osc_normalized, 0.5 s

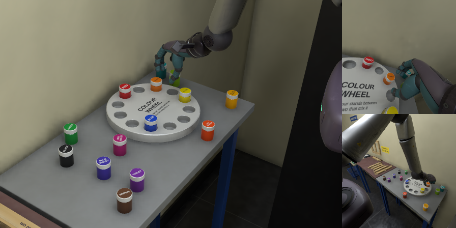R 599 -204 945, 25 -3 -97, 83 -51 23, 43, tips 15 18 125, 24 76 126, 6 76 125, -10 42 59, -22 41 54. Camera 165 907 1612, 29 -78 -56, -92 -38 5

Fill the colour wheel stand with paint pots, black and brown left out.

[-0.605, -0.104, 0.042, 0.062, -0.041, -0.545, -0.04, 0.000, 0.000, 0.000, 0.000, 0.000, 0.000, 0.000, 0.000, 0.000, 0.001, -0.003, 0.022, -0.002, 0.000, 0.015]
